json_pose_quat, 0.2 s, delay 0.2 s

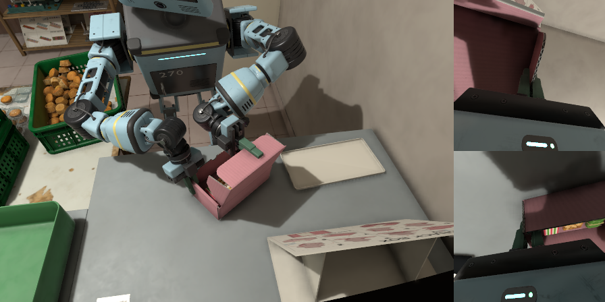R 619 -31 47, 29 18 -94, -53 85 0, 9. L 661 151 212, 86 51 2, -2 -1 100, 2. Base. Camera 1128 -11 808, -64 11 -76, 20 98 -2
{"right": {"position": [0.619, -0.031, 0.047], "rotation": [0.166, -0.269, 0.948, 0.046], "gripper": 0.009}, "left": {"position": [0.661, 0.151, 0.212], "rotation": [0.353, 0.343, 0.610, 0.621], "gripper": 0.002}, "base": [0.000, 0.000, 0.000]}

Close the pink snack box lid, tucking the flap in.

{"right": {"position": [0.619, -0.031, 0.048], "rotation": [0.169, -0.272, 0.946, 0.048], "gripper": 0.000}, "left": {"position": [0.654, 0.148, 0.219], "rotation": [0.308, 0.379, 0.680, 0.547], "gripper": 0.000}}
